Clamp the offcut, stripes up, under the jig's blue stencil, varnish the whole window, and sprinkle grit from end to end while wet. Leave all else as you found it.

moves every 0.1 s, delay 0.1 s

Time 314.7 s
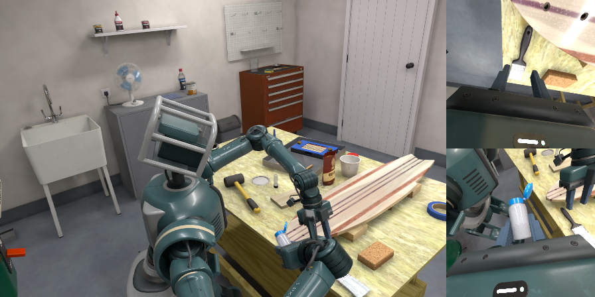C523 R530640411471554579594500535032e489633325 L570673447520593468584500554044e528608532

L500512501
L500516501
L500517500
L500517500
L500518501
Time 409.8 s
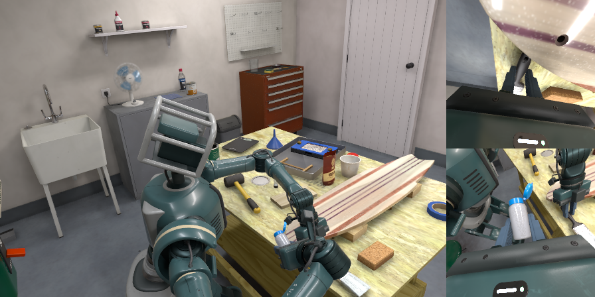C523 R529640411471554579594500534032e488634325 L569690448524591466583499556021e532636537

L500502499
L500503500
L500504500
L500504500
L500505500
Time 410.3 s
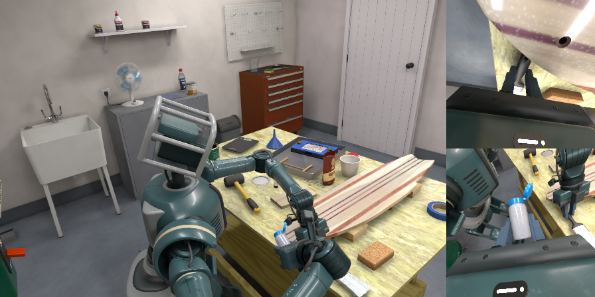C523 R529640411471554579594500534032e488634325 L569692448524591466583499556021e532636537

L500505500
L500504500
L500504500
L500500500500500500500
hold
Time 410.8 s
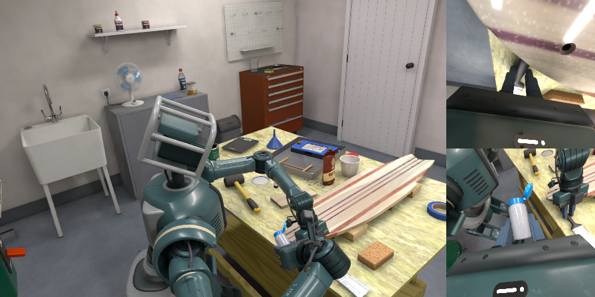C523 R529640411471554579594500534032e488634325 L569693447524591466583499556021e532637537

hold
hold
hold
hold
L500500501500500500512
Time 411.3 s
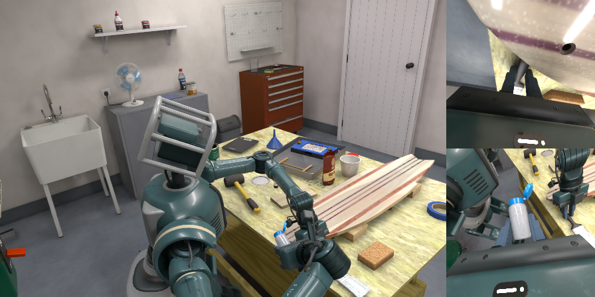C523 R529640411471554579594500534032e488634325 L569693447524591466583499556021e532637537

hold
hold
hold
hold
hold
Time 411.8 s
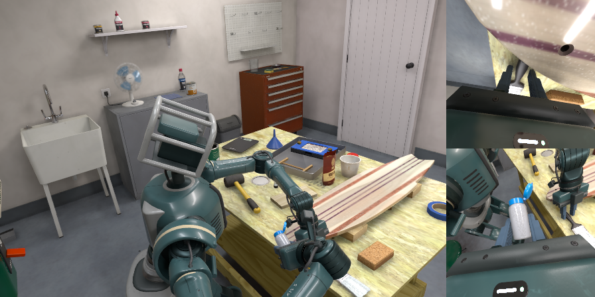C523 R529640411471554579594500534032e488634325 L569693448524591466583499556033e532637537

hold
hold
L500499500
L500493500
L500484500
